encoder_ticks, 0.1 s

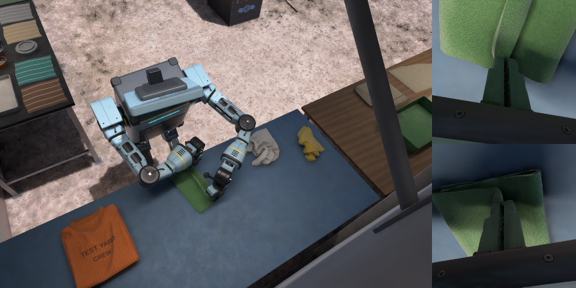R joints 93 -4 -98 101 72 -104 100, 307 44 837, 3 -28 -96, -12 95 -28, 3. L joints 98 27 -92 86 84 -65 67, 537 68 839, 4 -28 -96, -13 95 -28, 3. Torso joints 442. Base. Camera 1041 -324 2323, -45 34 -83, 52 85 6
3104,2001,931,3193,2870,868,3180,3,3161,2352,1000,3024,2999,1307,2805,3,442,0,0,2048

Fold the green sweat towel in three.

3121,1962,903,3151,2899,852,3185,0,3138,2381,1019,3038,3012,1348,2776,4,443,0,0,2048
